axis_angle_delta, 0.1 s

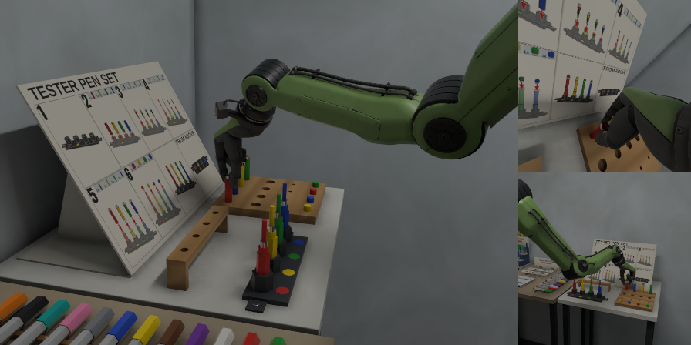R 604 -418 915, 2 -2 -100, 75 -66 3, 8, tips 15 30 125, 16 63 126, 7 43 74, -10 40 66. Camera 269 366 1208, 31 -90 -31, -94 -34 3

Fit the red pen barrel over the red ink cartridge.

position: 0.1 0.1 0.0; rotation: -0.86 0.16 -0.49 0.2; gripper: 0.0; thumb: 0.0 0.6 0.0; index: 0.0 -0.6 0.0; middle: 0.0 0.0 0.0; ring: 0.0 0.0 -0.1
